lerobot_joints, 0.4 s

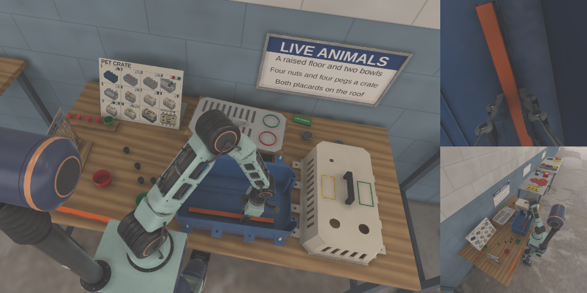R joints 36 42 -20 118 35 34 4, 277 -299 34, 0 14 -99, -100 -5 0, 19. Torso joints 314. Base. Camera -221 -220 1192, 58 6 -81, 17 -98 5
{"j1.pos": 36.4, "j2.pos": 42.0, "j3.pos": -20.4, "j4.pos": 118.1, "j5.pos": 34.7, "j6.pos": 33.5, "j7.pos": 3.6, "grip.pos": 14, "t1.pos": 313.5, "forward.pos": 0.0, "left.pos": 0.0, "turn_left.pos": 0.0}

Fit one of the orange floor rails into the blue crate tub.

{"j1.pos": 36.2, "j2.pos": 42.2, "j3.pos": -20.2, "j4.pos": 118.5, "j5.pos": 34.9, "j6.pos": 32.5, "j7.pos": 3.6, "grip.pos": 26, "t1.pos": 313.5, "forward.pos": 0.0, "left.pos": 0.0, "turn_left.pos": 0.0}
